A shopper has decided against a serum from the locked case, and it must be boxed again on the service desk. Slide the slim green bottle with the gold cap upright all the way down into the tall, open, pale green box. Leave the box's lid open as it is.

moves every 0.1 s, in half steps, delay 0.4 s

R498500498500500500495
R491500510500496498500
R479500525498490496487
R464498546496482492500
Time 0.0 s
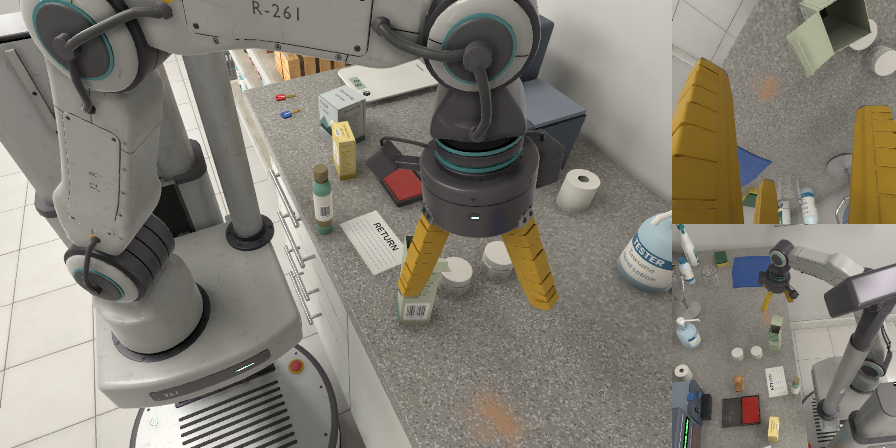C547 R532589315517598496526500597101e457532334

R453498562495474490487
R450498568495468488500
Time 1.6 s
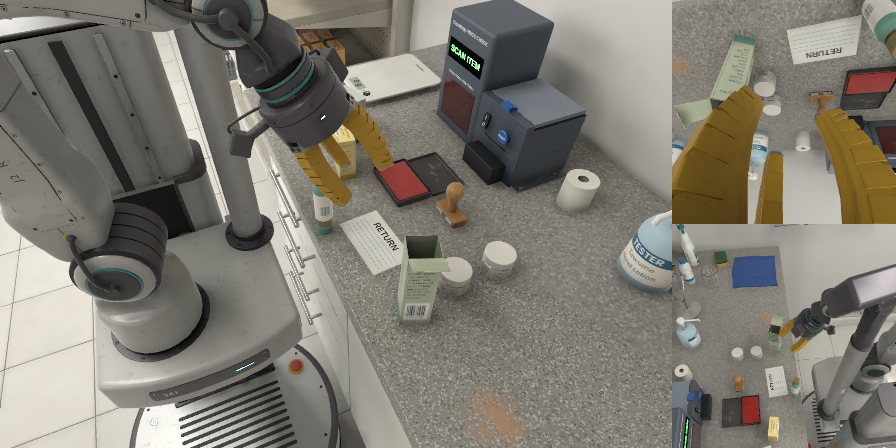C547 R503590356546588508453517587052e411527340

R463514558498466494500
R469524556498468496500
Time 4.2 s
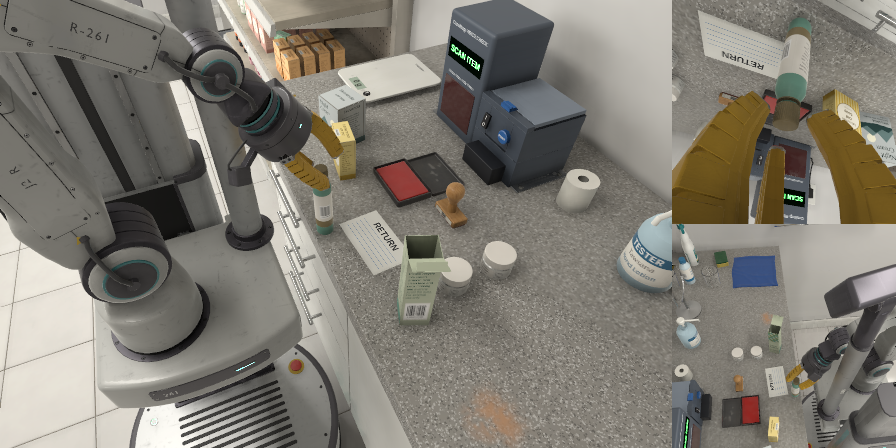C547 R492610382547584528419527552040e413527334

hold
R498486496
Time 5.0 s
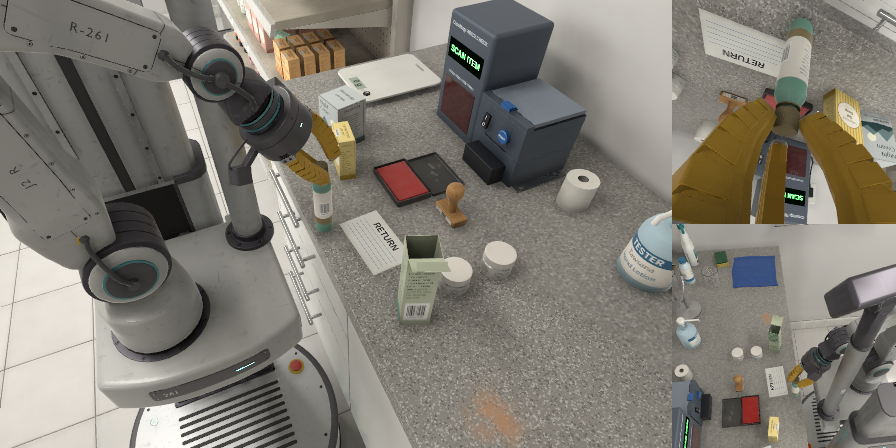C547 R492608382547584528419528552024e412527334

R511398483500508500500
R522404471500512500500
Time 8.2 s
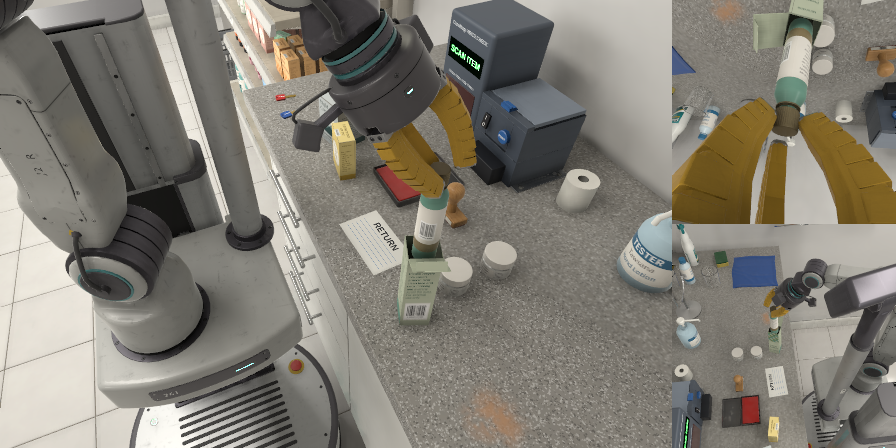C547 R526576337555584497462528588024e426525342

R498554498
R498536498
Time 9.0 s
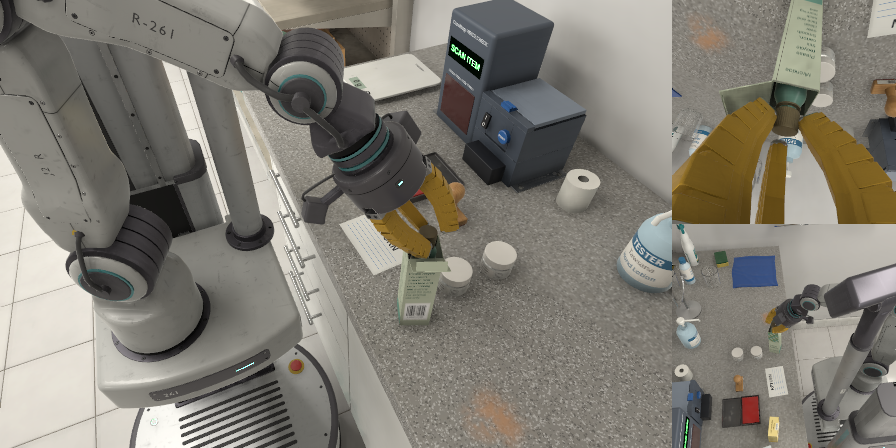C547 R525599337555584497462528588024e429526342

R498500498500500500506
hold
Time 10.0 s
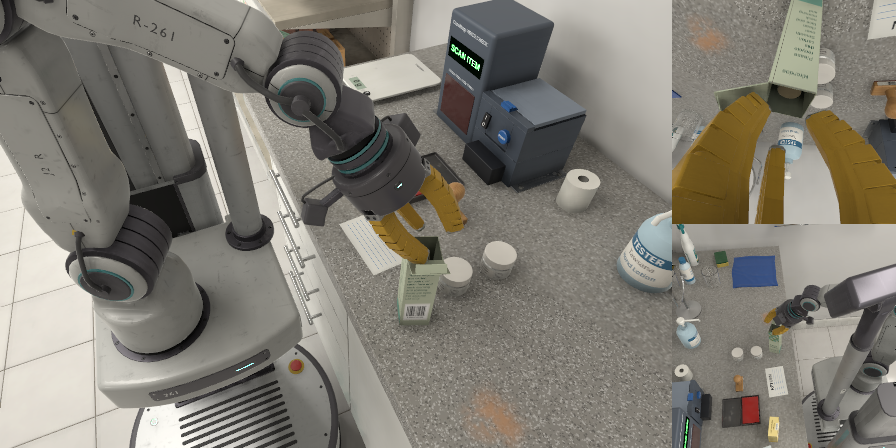C547 R525600337555584497462528588038e430526342

R496482498
R492464498500500498528
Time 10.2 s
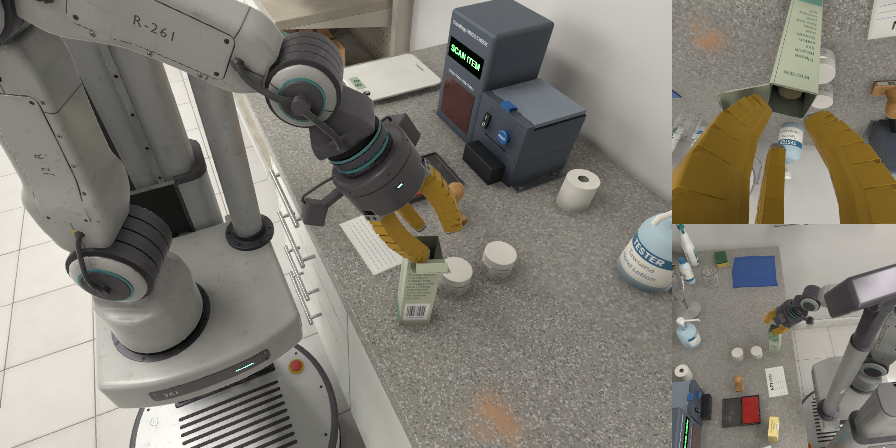C547 R525600337555584497462528588032e430526342

R478438499
R462420500500500500540
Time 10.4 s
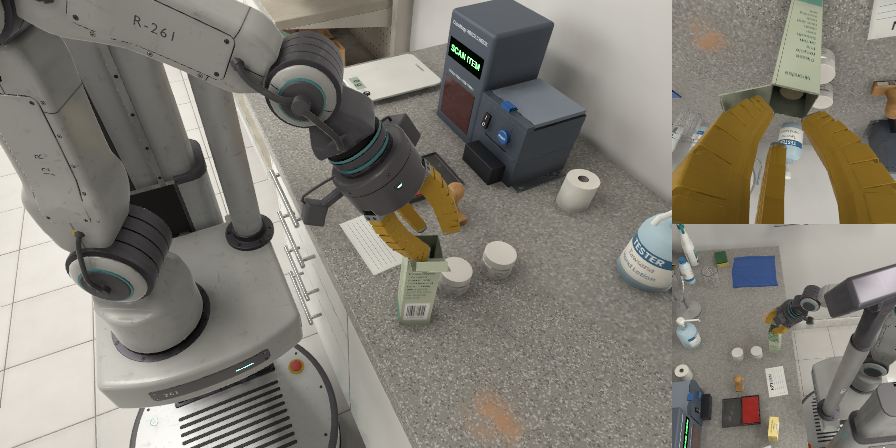C547 R525600337555584497462528588030e430526342

R444418499500500500538
R436428501500500500540
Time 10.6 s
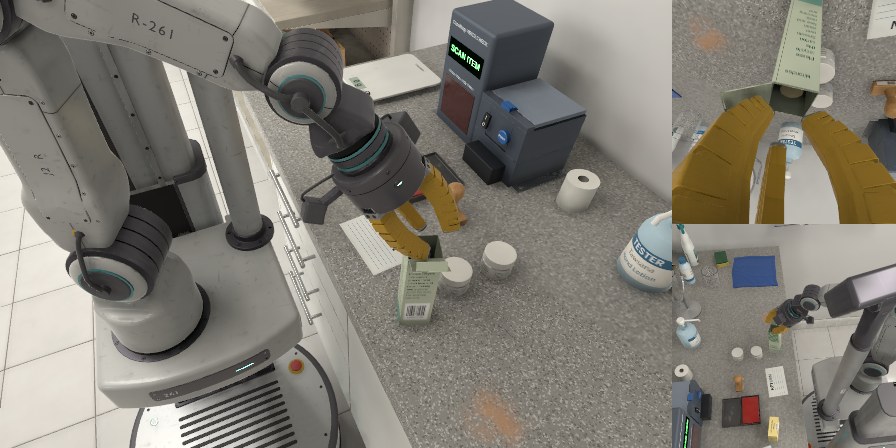C547 R525598337555584497462528588030e429526342

R442442501502500502538
R456458500
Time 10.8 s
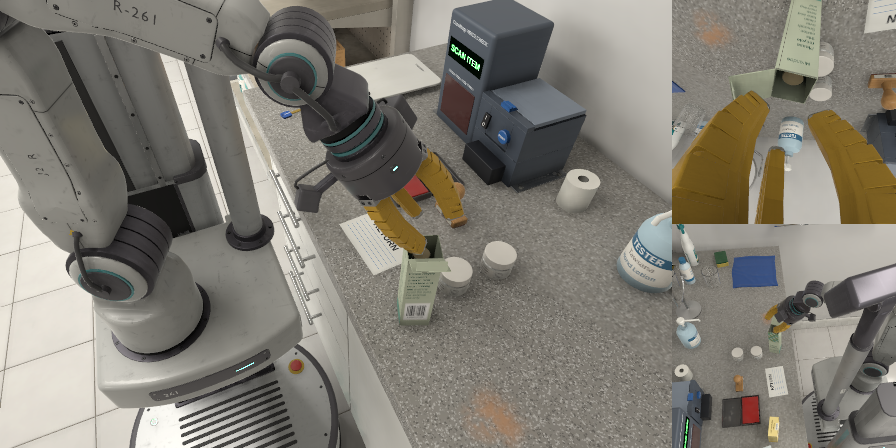C547 R523592337555583497462528588045e425525342

R476478497
R492494498500500500500
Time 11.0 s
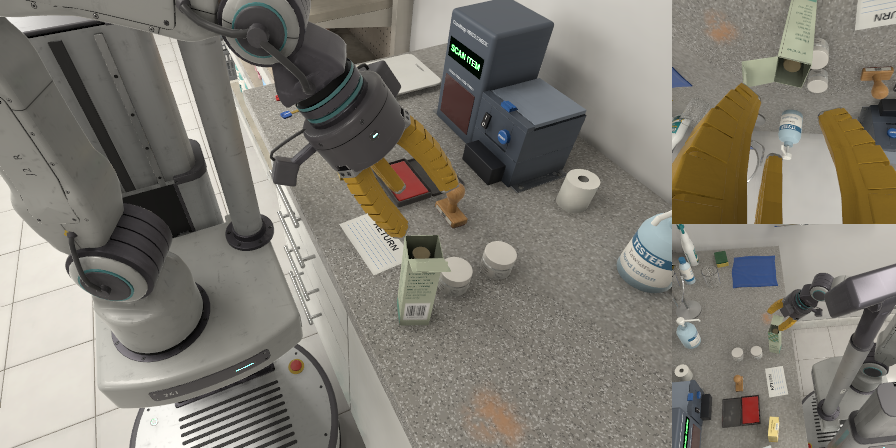C547 R517583338555583497462528588063e417526342

hold
hold
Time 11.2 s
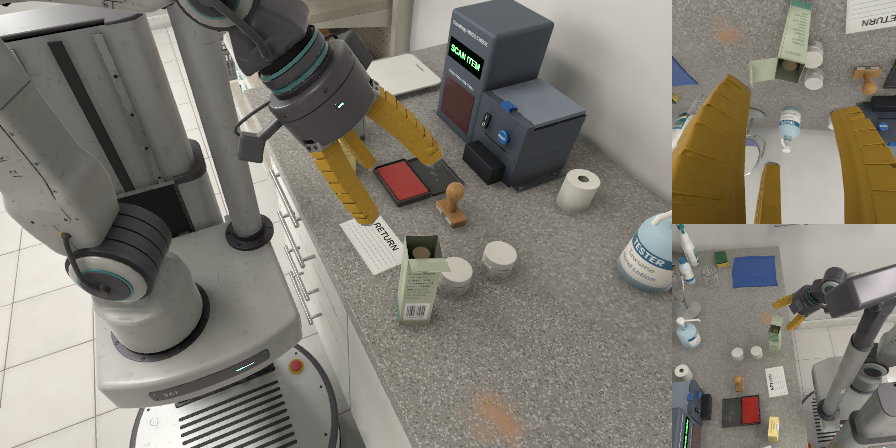C547 R511576338555583497463528588080e411527343

hold
hold
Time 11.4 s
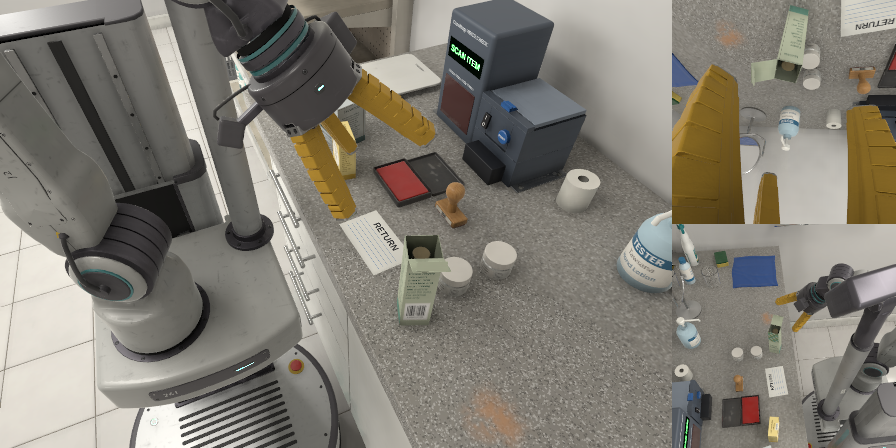C547 R508574338555584497463528588096e408527343

R498500496
hold
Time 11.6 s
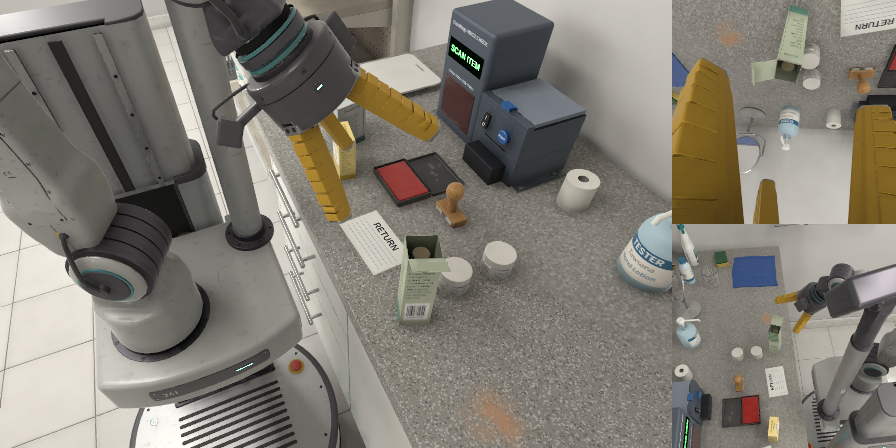C547 R508574338555583497462528588101e408527343

hold
hold
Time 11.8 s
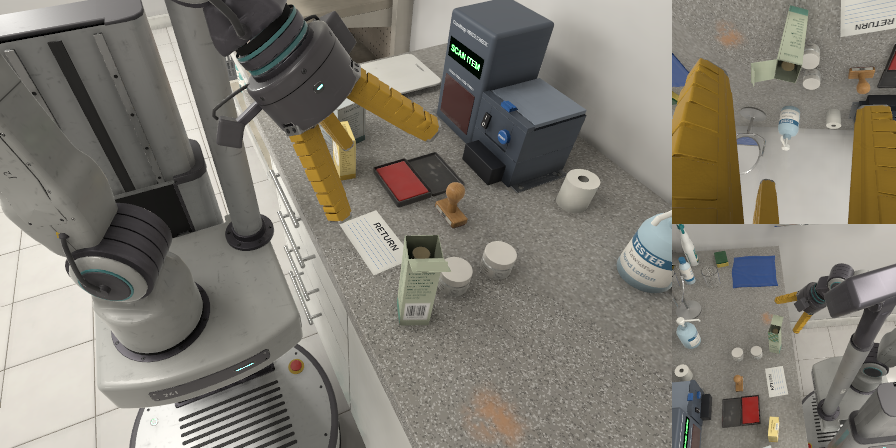C547 R508574338555583497462528588101e408527343

hold
hold
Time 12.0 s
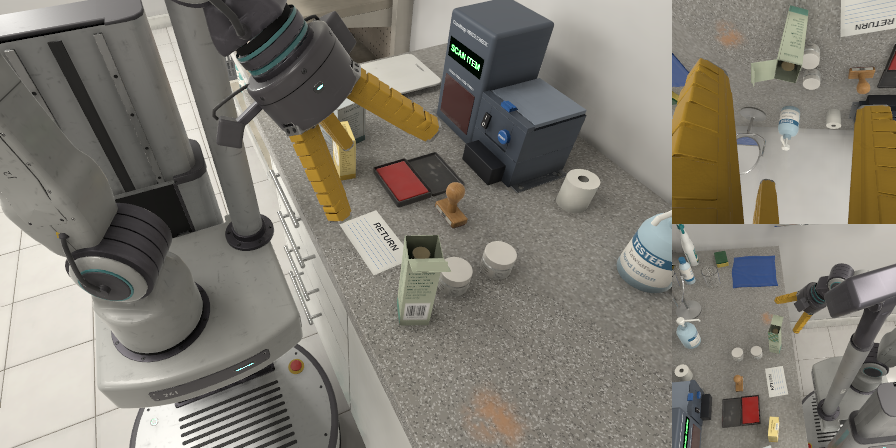C547 R508574338555583497462528588101e408527343

hold
hold
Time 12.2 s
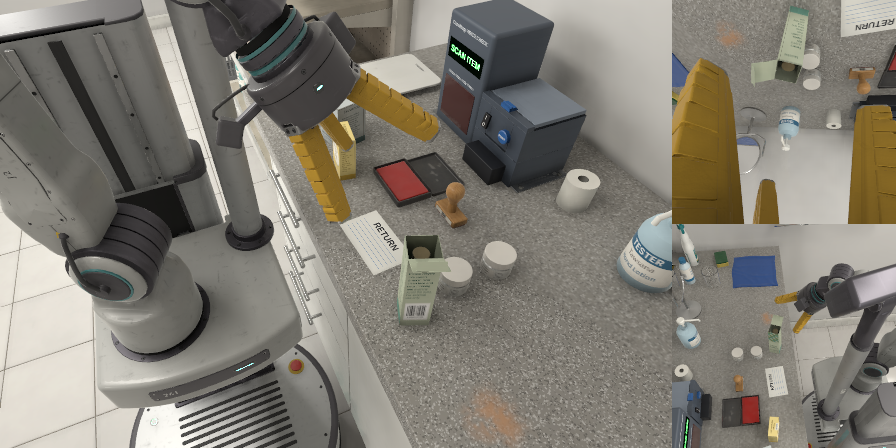C547 R508574338555583497462528588101e408527343

done
